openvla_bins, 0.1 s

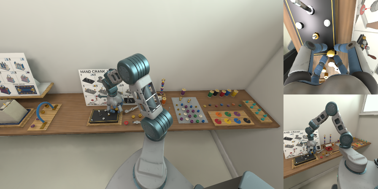R -189 110 863, 0 70 71, 74 -48 48, 37, tips 0 -28 157, 28 0 157, 0 28 157, -28 0 157. Base. Head -43 45. Camera 742, 0 -71 -71

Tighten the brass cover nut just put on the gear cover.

128 128 128 128 100 100 59 128 128 128 128 128 128 128 128 128 128 128 128 128 128 128 128 128
